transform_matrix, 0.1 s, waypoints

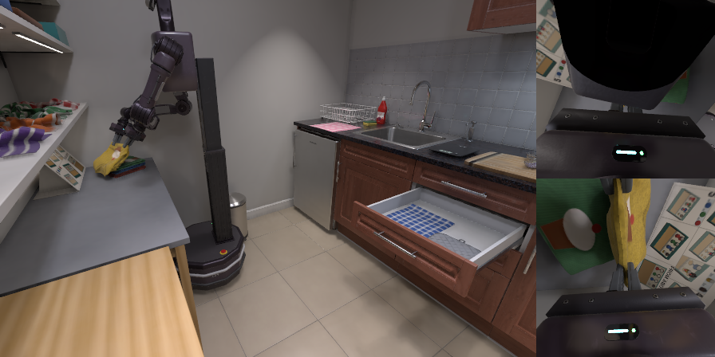R 451 -243 946, 49 19 -85, 69 51 52, 7. L 381 -150 948, 66 -13 -74, -69 -51 -52, 6. Base. Camera 148 1565 1356, -34 -86 -39, -93 38 -2
right matrix: -0.535 0.686 0.493 0.451 0.837 0.512 0.194 -0.243 -0.119 0.517 -0.848 0.946; gripper: 0.007
left matrix: 0.311 -0.686 0.658 0.381 -0.849 -0.512 -0.132 -0.150 0.428 -0.517 -0.741 0.948; gripper: 0.006
base: 0.000 0.000 0.000

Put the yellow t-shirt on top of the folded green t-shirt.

right matrix: -0.543 0.715 0.440 0.435 0.830 0.535 0.155 -0.255 -0.125 0.450 -0.884 0.926; gripper: 0.004
left matrix: 0.340 -0.716 0.610 0.365 -0.829 -0.535 -0.166 -0.162 0.445 -0.449 -0.775 0.929; gripper: 0.004
base: -0.001 0.001 0.001
